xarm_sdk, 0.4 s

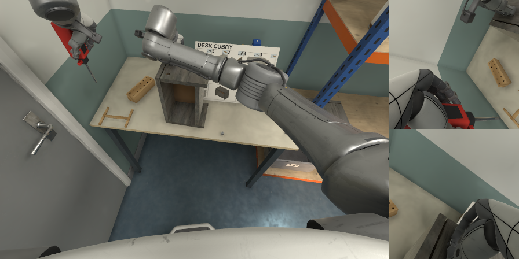R 795 24 1103, 0 0 -100, 95 -31 0, 2, tips 18 38 122, 19 64 123, 7 48 70, -11 46 62. L 666 296 1250, 8 52 -85, -98 21 3, 36, tips 14 -24 134, 26 -76 136, 7 -76 135, -10 -74 131. Base. Head -5 56. Camera 128 -4 1573, 55 -5 -83, -9 -100 0
right.set_servo_cartesian([795.1, 24.1, 1103.2, -180.0, 0.2, 72.0])
right.set_gripper_position(15)
right.move_thumb(17.6, 37.8, 122.3)
right.move_index(18.7, 63.7, 123.0)
right.move_middle(7.0, 47.9, 69.7)
right.move_ring(-11.0, 45.7, 62.3)
left.set_servo_cartesian([665.8, 296.3, 1250.3, 177.7, 31.9, -103.6])
left.set_gripper_position(293)
left.move_thumb(14.3, -24.1, 133.6)
left.move_index(25.8, -76.4, 135.9)
left.move_middle(6.8, -75.5, 134.9)
left.move_ring(-10.1, -74.2, 131.4)
base.move(0.0, 0.0, 0.0)
head.move(-5.1, 55.9)

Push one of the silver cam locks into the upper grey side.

right.set_servo_cartesian([794.7, 24.3, 1101.3, -179.8, 0.3, 72.0])
right.set_gripper_position(42)
right.move_thumb(17.4, 35.6, 122.1)
right.move_index(18.8, 65.8, 123.1)
right.move_ring(-10.9, 44.9, 62.7)
left.set_servo_cartesian([665.9, 296.1, 1251.2, 177.6, 32.0, -103.7])
left.set_gripper_position(167)
left.move_thumb(29.3, -75.1, 109.6)
left.move_index(21.8, -43.6, 123.0)
left.move_middle(5.6, -62.4, 130.7)
left.move_ring(-10.4, -66.3, 129.3)
